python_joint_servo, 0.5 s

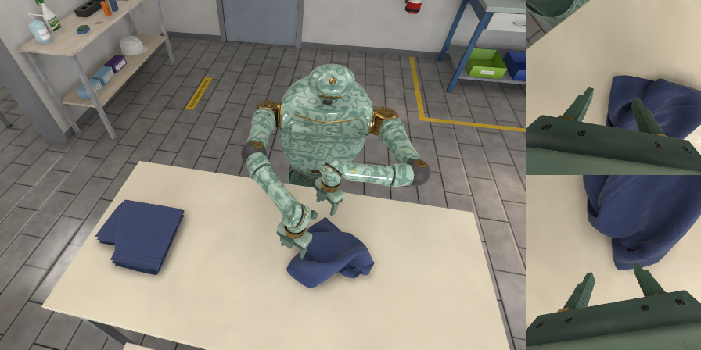R joints 118 8 -108 51 -103 103 -142, 661 -89 108, 0 0 -100, 49 87 0, 69. L joints 110 18 -86 106 134 -116 79, 459 27 107, 0 1 -100, 74 67 1, 69. Torso joints 192. Base. Camera 1198 -98 1106, -65 -11 -75, -13 99 -3
right.servo_j([2.059, 0.132, -1.881, 0.885, -1.790, 1.805, -2.485])
right.gripper.move(0.069)
left.servo_j([1.916, 0.314, -1.505, 1.848, 2.335, -2.021, 1.380])
left.gripper.move(0.069)
torso.move(0.192)
base.move(0.000, 0.000, 0.000)

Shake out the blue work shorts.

right.servo_j([2.008, 0.055, -1.892, 0.734, -1.788, 1.798, -2.533])
right.gripper.move(0.064)
left.servo_j([1.876, 0.313, -1.518, 1.828, 2.280, -2.003, 1.371])
left.gripper.move(0.064)
